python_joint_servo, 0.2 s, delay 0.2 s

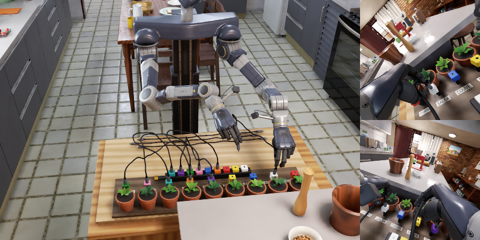R joints -6 73 -54 59 21 -58 63, 694 129 238, 31 40 -86, 94 -2 33, 0, tips 16 38 124, 23 49 125, 7 54 126, -10 42 58, -22 41 53. L joints 31 67 -46 55 41 -59 5, 739 288 152, 18 -3 -98, -98 4 -19, 18, tips 16 -32 124, 26 -64 126, 7 -65 126, -10 -41 59, -22 -41 52. Torso joints 625. Base. Camera 1816 -192 1125, -82 7 -56, 9 100 -2
right.servo_j([-0.098, 1.274, -0.948, 1.035, 0.369, -1.007, 1.102])
right.gripper.move(0.000)
right.move_thumb(0.016, 0.038, 0.124)
right.move_index(0.023, 0.049, 0.125)
right.move_middle(0.007, 0.054, 0.126)
right.move_ring(-0.010, 0.042, 0.058)
right.move_little(-0.022, 0.041, 0.053)
left.servo_j([0.538, 1.169, -0.800, 0.952, 0.710, -1.034, 0.095])
left.gripper.move(0.018)
left.move_thumb(0.016, -0.032, 0.124)
left.move_index(0.026, -0.064, 0.126)
left.move_middle(0.007, -0.065, 0.126)
left.move_ring(-0.010, -0.041, 0.059)
left.move_little(-0.022, -0.041, 0.052)
torso.move(0.625)
base.move(0.000, 0.000, 0.000)

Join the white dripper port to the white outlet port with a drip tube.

right.servo_j([-0.241, 1.327, -0.989, 0.944, 0.350, -1.164, 1.124])
right.move_thumb(0.015, 0.043, 0.123)
right.move_index(0.023, 0.048, 0.124)
right.move_middle(0.006, 0.049, 0.124)
right.move_ring(-0.010, 0.042, 0.060)
right.move_little(-0.021, 0.040, 0.055)
left.servo_j([0.515, 1.374, -0.750, 0.829, 0.819, -1.183, 0.039])
left.gripper.move(0.033)
left.move_thumb(0.015, -0.023, 0.124)
left.move_index(0.023, -0.071, 0.125)
left.move_middle(0.007, -0.070, 0.125)
left.move_ring(-0.010, -0.039, 0.063)
left.move_little(-0.021, -0.039, 0.059)
base.move(0.000, 0.000, 0.002)
